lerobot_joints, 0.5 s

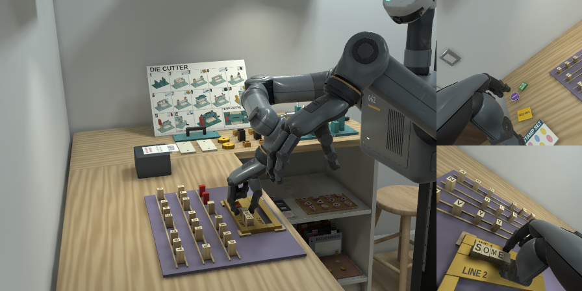R joints 71 51 -68 114 -133 94 -85, 499 -52 861, 1 0 -100, 94 -33 1, 11, tips 16 27 123, 25 64 125, 6 44 67, -13 41 60. L joints 26 80 10 125 79 -96 40, 504 337 1111, 0 0 -100, -100 0 0, 96, tips 17 13 122, 29 -106 123, 6 -107 125, -18 -107 121. Torso joints 565. Camera 875 1169 1449, -24 -92 -31, -96 26 -4
{"right_j1.pos": 71.5, "right_j2.pos": 50.7, "right_j3.pos": -67.6, "right_j4.pos": 114.4, "right_j5.pos": -132.8, "right_j6.pos": 94.0, "right_j7.pos": -84.7, "right_grip.pos": 11, "right_thumb_x.pos": 15.9, "right_thumb_y.pos": 26.8, "right_thumb_z.pos": 123.3, "right_index_x.pos": 25.0, "right_index_y.pos": 64.0, "right_index_z.pos": 125.0, "right_middle_x.pos": 5.6, "right_middle_y.pos": 43.8, "right_middle_z.pos": 66.8, "right_ring_x.pos": -13.3, "right_ring_y.pos": 41.1, "right_ring_z.pos": 59.8, "left_j1.pos": 26.1, "left_j2.pos": 80.3, "left_j3.pos": 10.1, "left_j4.pos": 125.1, "left_j5.pos": 78.5, "left_j6.pos": -95.6, "left_j7.pos": 39.7, "left_grip.pos": 100, "left_thumb_x.pos": 16.9, "left_thumb_y.pos": 12.7, "left_thumb_z.pos": 121.9, "left_index_x.pos": 29.1, "left_index_y.pos": -106.0, "left_index_z.pos": 123.5, "left_middle_x.pos": 5.6, "left_middle_y.pos": -106.9, "left_middle_z.pos": 124.6, "left_ring_x.pos": -18.0, "left_ring_y.pos": -107.0, "left_ring_z.pos": 121.0, "t1.pos": 564.5}

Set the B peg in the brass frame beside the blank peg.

{"right_j1.pos": 74.1, "right_j2.pos": 50.1, "right_j3.pos": -65.8, "right_j4.pos": 112.4, "right_j5.pos": -130.0, "right_j6.pos": 95.3, "right_j7.pos": -86.8, "right_grip.pos": 13, "right_thumb_x.pos": 16.9, "right_thumb_y.pos": 26.5, "right_thumb_z.pos": 123.3, "right_index_x.pos": 24.8, "right_index_y.pos": 66.9, "right_index_z.pos": 124.8, "right_middle_x.pos": 5.6, "right_middle_y.pos": 43.7, "right_middle_z.pos": 74.0, "right_ring_x.pos": -13.2, "right_ring_y.pos": 40.2, "right_ring_z.pos": 66.5, "left_j1.pos": 26.1, "left_j2.pos": 80.3, "left_j3.pos": 10.0, "left_j4.pos": 125.0, "left_j5.pos": 78.5, "left_j6.pos": -95.6, "left_j7.pos": 39.6, "left_grip.pos": 100, "left_thumb_x.pos": 16.9, "left_thumb_y.pos": 12.7, "left_thumb_z.pos": 121.9, "left_index_x.pos": 29.1, "left_index_y.pos": -106.0, "left_index_z.pos": 123.5, "left_middle_x.pos": 5.6, "left_middle_y.pos": -106.9, "left_middle_z.pos": 124.6, "left_ring_x.pos": -18.0, "left_ring_y.pos": -107.0, "left_ring_z.pos": 121.0, "t1.pos": 564.5}
